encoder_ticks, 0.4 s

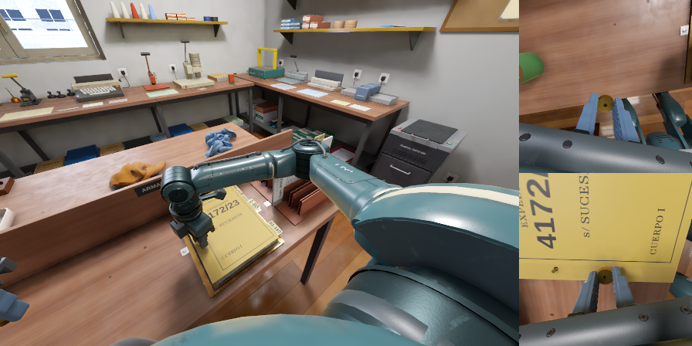R joints 74 27 -86 104 76 -91 -31, 418 -70 59, 0 -1 -100, -96 -28 0, 21. L joints 116 55 -108 123 -76 86 43, 372 209 197, 0 1 -100, -37 -93 -1, 22. Torso joints 438. Base. Head -35 38. Camera 100 -49 510, 65 -45 -62, -57 -82 0
2894,2360,1073,3226,2910,1014,1701,21,3367,2670,822,3444,1184,3023,2538,22,438,0,0,2048,1651,2481

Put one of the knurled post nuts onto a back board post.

2887,2359,1069,3222,2902,1020,1699,0,3367,2671,822,3444,1184,3023,2538,0,438,0,0,2048,1651,2481
